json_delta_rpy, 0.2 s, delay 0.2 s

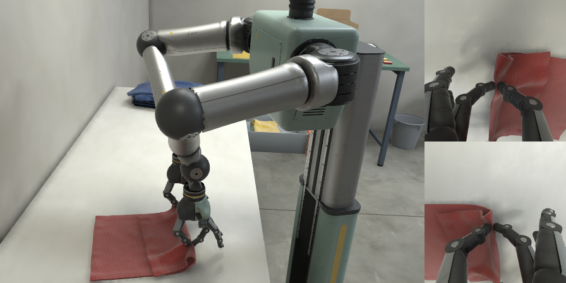R 335 -116 861, 0 0 -100, -100 1 0, 1, tips 0 -15 143, 23 87 142, 0 3 146, -23 78 145. L 338 85 861, 1 1 -100, 100 1 1, 0, tips 0 12 143, 23 -78 145, 0 -6 145, -23 -87 142. Base. Camera 548 1070 1625, -23 -88 -41, -97 23 5

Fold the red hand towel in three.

{"right": {"position": {"x": -9.0, "y": -0.2, "z": -9.7}, "rotation": {"roll": -0.2, "pitch": 0.0, "yaw": 0.0}}, "left": {"position": {"x": -9.6, "y": 0.3, "z": -9.9}}}
